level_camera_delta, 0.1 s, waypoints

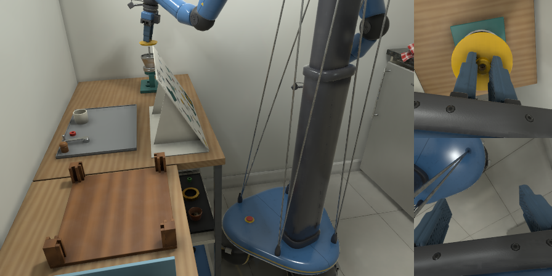R 482 680 1428, -5 99 9, 19 -8 98, 94. L -283 326 1538, -20 98 5, 20 0 98, 20. Base. Camera 1420, -1 49 87, 100 2 0

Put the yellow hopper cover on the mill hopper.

R500500500500500500500 L499517501499500501480 B500500500
